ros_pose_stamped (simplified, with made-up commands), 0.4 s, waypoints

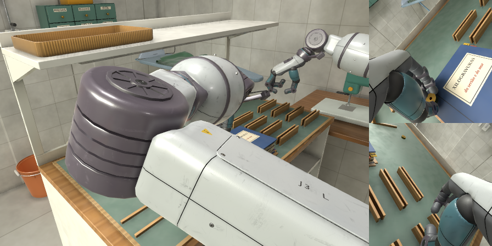R 928 -431 126, 1 0 -100, 75 66 0, 14, tips 24 34 133, 26 82 135, 9 54 93. L 821 8 88, 0 1 -100, -95 30 0, 13, tips 21 -41 153, 34 -76 155, 9 -74 154. Base. Camera 236 527 519, 76 -49 -43, -55 -83 -2
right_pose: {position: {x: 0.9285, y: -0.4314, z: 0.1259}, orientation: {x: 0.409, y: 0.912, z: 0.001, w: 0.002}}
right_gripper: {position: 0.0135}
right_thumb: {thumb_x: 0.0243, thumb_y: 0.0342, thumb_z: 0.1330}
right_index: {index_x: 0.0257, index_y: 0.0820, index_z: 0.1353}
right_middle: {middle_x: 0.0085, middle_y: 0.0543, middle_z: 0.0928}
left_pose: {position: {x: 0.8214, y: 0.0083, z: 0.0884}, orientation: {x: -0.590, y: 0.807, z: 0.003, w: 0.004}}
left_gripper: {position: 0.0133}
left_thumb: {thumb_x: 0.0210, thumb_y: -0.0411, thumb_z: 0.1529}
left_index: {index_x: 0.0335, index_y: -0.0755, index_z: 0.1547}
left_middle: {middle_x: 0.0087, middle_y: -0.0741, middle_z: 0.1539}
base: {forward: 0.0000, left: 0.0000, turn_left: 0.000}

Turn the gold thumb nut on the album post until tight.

right_pose: {position: {x: 0.9282, y: -0.4320, z: 0.1254}, orientation: {x: 0.410, y: 0.912, z: 0.001, w: 0.002}}
right_gripper: {position: 0.0137}
right_thumb: {thumb_x: 0.0246, thumb_y: 0.0344, thumb_z: 0.1333}
right_index: {index_x: 0.0256, index_y: 0.0819, index_z: 0.1353}
right_middle: {middle_x: 0.0085, middle_y: 0.0543, middle_z: 0.0929}
left_pose: {position: {x: 0.8230, y: 0.0086, z: 0.0897}, orientation: {x: -0.346, y: 0.938, z: -0.001, w: 0.001}}
left_gripper: {position: 0.0002}
left_thumb: {thumb_x: 0.0223, thumb_y: -0.0564, thumb_z: 0.1480}
left_index: {index_x: 0.0319, index_y: -0.0664, index_z: 0.1519}
left_middle: {middle_x: 0.0085, middle_y: -0.0674, middle_z: 0.1518}
base: {forward: 0.0000, left: -0.0001, turn_left: 0.000}
